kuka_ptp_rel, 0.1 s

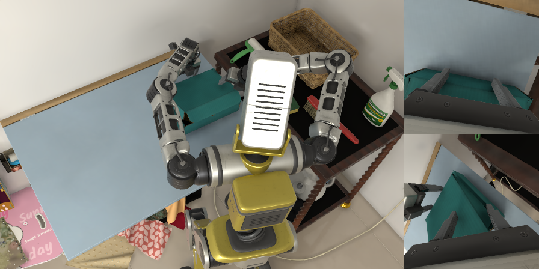R joints 119 29 -125 107 -96 42 101, 505 -63 114, 44 26 -86, -23 -89 -39, 66. L joints 96 6 -114 44 -76 73 -125, 622 102 55, 15 5 -99, 32 -95 0, 97. Torso joints 319. Base. Camera -592 379 1460, 54 -17 -82, -21 -98 7

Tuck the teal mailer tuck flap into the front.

R: PTP_REL {A1 1.22, A2 0.48, A3 0.68, A4 0.24, A5 1.83, A6 1.69, A7 0.84}
L: PTP_REL {A1 -0.05, A2 -0.06, A3 0.01, A4 -0.16, A5 0.02, A6 0.03, A7 -0.09}
